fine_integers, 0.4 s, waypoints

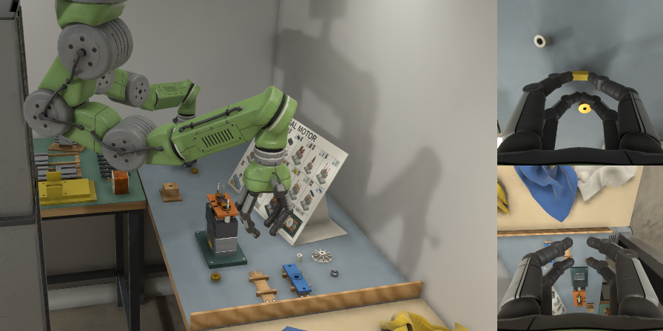R 391 -374 1075, 0 0 -100, -100 0 0, 20, tips 18 -18 147, 18 18 146, -18 18 147, -18 -18 147. L 407 501 824, 0 -1 -100, 97 25 0, 19, tips 18 17 146, 18 -17 146, -18 -4 146, -18 7 146. Base. Camera 18 -1387 1703, 28 86 -42, 96 -28 7
39080,-37438,107539,22251,-22169,-83,1993,1826,-1797,14670,1842,1796,14642,-1842,1802,14680,-1842,-1801,14677,40719,50147,82436,19198,24832,-100,1866,1817,1742,14630,1842,-1724,14632,-1842,-414,14636,-1842,657,14591,0,0,0

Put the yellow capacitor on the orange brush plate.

39078,-37446,107546,22139,-22335,-95,2021,1827,-1816,14675,1842,1801,14675,-1842,1835,14690,-1842,-1834,14687,40287,45865,87685,20909,23403,-81,412,1818,583,14172,1842,-9,13961,-1842,1238,13778,-1842,-872,13812,30,0,1
